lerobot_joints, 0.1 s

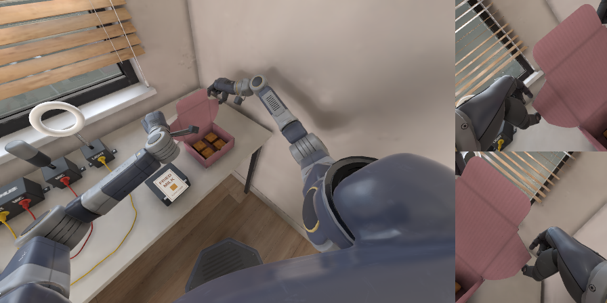R joints 39 60 -50 56 94 -48 -55, 716 -220 167, 42 34 -84, 65 53 54, 23, tips 15 20 124, 15 73 125, 6 44 74, -10 40 66, -21 39 60. L joints 18 58 -79 94 -9 -79 74, 613 33 166, 54 5 -84, -84 -8 -54, 23, tips 15 -20 124, 15 -73 125, 6 -43 74, -10 -40 66, -21 -39 60. Torso joints 604. Base. Camera 103 -30 606, 55 -23 -80, -39 -92 0
{"right_j1.pos": 38.8, "right_j2.pos": 60.1, "right_j3.pos": -50.0, "right_j4.pos": 55.5, "right_j5.pos": 93.5, "right_j6.pos": -47.9, "right_j7.pos": -54.8, "right_grip.pos": 24, "right_thumb_x.pos": 14.7, "right_thumb_y.pos": 20.3, "right_thumb_z.pos": 124.2, "right_index_x.pos": 15.1, "right_index_y.pos": 73.1, "right_index_z.pos": 125.3, "right_middle_x.pos": 6.0, "right_middle_y.pos": 43.8, "right_middle_z.pos": 74.3, "right_ring_x.pos": -10.1, "right_ring_y.pos": 40.3, "right_ring_z.pos": 66.3, "right_little_x.pos": -21.4, "right_little_y.pos": 38.9, "right_little_z.pos": 59.7, "left_j1.pos": 18.5, "left_j2.pos": 57.6, "left_j3.pos": -78.9, "left_j4.pos": 94.0, "left_j5.pos": -9.2, "left_j6.pos": -79.4, "left_j7.pos": 73.7, "left_grip.pos": 24, "left_thumb_x.pos": 15.2, "left_thumb_y.pos": -20.3, "left_thumb_z.pos": 124.4, "left_index_x.pos": 15.2, "left_index_y.pos": -73.3, "left_index_z.pos": 125.3, "left_middle_x.pos": 6.4, "left_middle_y.pos": -43.3, "left_middle_z.pos": 74.0, "left_ring_x.pos": -10.0, "left_ring_y.pos": -40.1, "left_ring_z.pos": 66.2, "left_little_x.pos": -21.0, "left_little_y.pos": -39.1, "left_little_z.pos": 59.5, "t1.pos": 603.5, "forward.pos": 0.0, "left.pos": 0.0, "turn_left.pos": 0.0}

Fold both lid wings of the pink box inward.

{"right_j1.pos": 39.8, "right_j2.pos": 59.0, "right_j3.pos": -50.8, "right_j4.pos": 58.6, "right_j5.pos": 92.3, "right_j6.pos": -47.8, "right_j7.pos": -52.8, "right_grip.pos": 24, "right_thumb_x.pos": 15.0, "right_thumb_y.pos": 20.5, "right_thumb_z.pos": 124.3, "right_index_x.pos": 14.9, "right_index_y.pos": 73.3, "right_index_z.pos": 125.3, "right_middle_x.pos": 5.9, "right_middle_y.pos": 43.8, "right_middle_z.pos": 74.4, "right_ring_x.pos": -10.2, "right_ring_y.pos": 40.0, "right_ring_z.pos": 66.3, "right_little_x.pos": -21.1, "right_little_y.pos": 38.9, "right_little_z.pos": 59.7, "left_j1.pos": 16.4, "left_j2.pos": 57.7, "left_j3.pos": -78.4, "left_j4.pos": 93.0, "left_j5.pos": -9.5, "left_j6.pos": -80.2, "left_j7.pos": 74.1, "left_grip.pos": 24, "left_thumb_x.pos": 15.3, "left_thumb_y.pos": -20.4, "left_thumb_z.pos": 124.4, "left_index_x.pos": 15.2, "left_index_y.pos": -73.3, "left_index_z.pos": 125.2, "left_middle_x.pos": 6.4, "left_middle_y.pos": -43.3, "left_middle_z.pos": 74.0, "left_ring_x.pos": -10.0, "left_ring_y.pos": -40.1, "left_ring_z.pos": 65.6, "left_little_x.pos": -21.4, "left_little_y.pos": -39.0, "left_little_z.pos": 59.0, "t1.pos": 603.5, "forward.pos": 0.1, "left.pos": 0.0, "turn_left.pos": 0.0}
